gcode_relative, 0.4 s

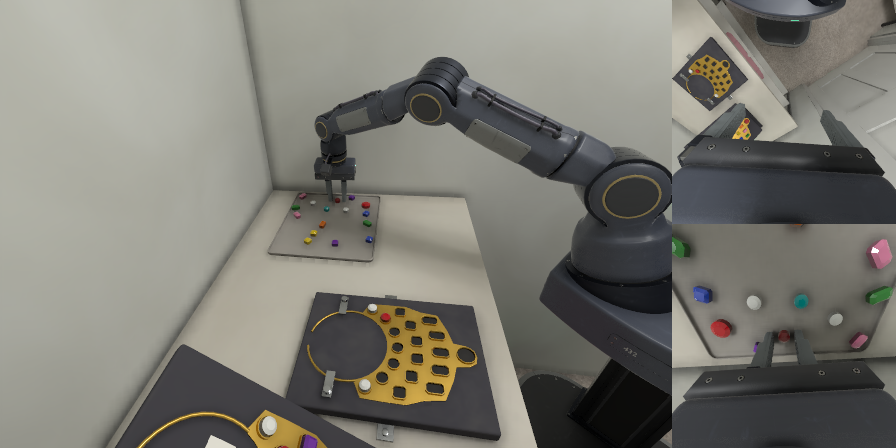R 187 -792 23, -7 -6 -100, 67 -74 0, 29. L 376 31 467, 0 0 -100, 0 100 0, 110. Base. Camera 722 -117 518, -50 -65 -57, -77 64 -5

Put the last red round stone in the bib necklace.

T1 G91 G1 X0.0 Y0.0 Z0.0 A0.0 B0.0 C0.0 S0.3
